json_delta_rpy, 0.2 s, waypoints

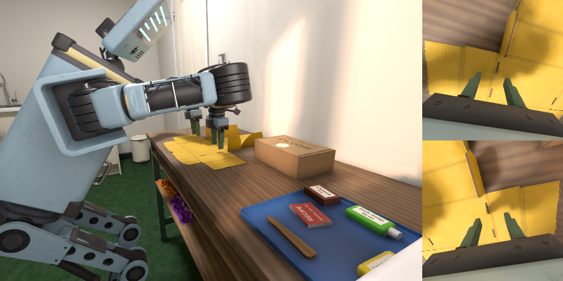R 501 -78 47, 3 7 -100, 0 -100 -7, 50. L 502 167 47, 4 -8 -100, -1 -100 8, 50. Base. Camera 111 -840 297, 41 87 -26, 90 -43 -3

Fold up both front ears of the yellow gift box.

{"right": {"position": {"x": -49.7, "y": -19.0, "z": -7.0}, "rotation": {"roll": -0.2, "pitch": 3.4, "yaw": 0.3}}, "left": {"position": {"x": -50.4, "y": 18.9, "z": -8.1}, "rotation": {"roll": 0.2, "pitch": 3.6, "yaw": 0.0}}, "base": {"forward": -0.1, "left": 0.0, "turn_left": 0.0}}
